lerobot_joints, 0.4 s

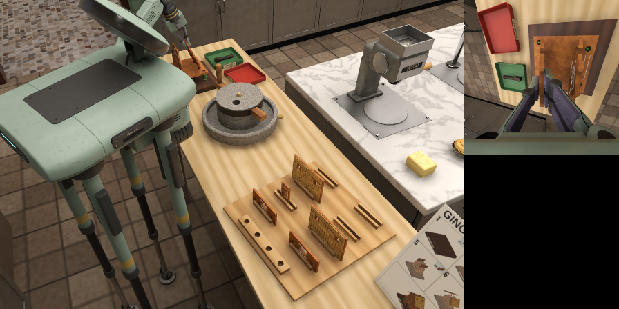R joints -87 102 67 74 75 100 119, 660 406 200, 29 -11 -95, -88 37 -31, 6. Torso joints 619. Base. Camera -361 -884 1045, 51 52 -69, 68 -73 -5
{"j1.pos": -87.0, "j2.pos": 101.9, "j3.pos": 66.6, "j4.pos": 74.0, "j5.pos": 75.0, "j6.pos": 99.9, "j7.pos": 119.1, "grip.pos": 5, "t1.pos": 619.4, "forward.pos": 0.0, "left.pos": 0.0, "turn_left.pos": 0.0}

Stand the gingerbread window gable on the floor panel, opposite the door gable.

{"j1.pos": -87.5, "j2.pos": 101.1, "j3.pos": 66.9, "j4.pos": 75.3, "j5.pos": 75.3, "j6.pos": 99.2, "j7.pos": 118.7, "grip.pos": 0, "t1.pos": 619.4, "forward.pos": 0.0, "left.pos": 0.1, "turn_left.pos": 0.0}
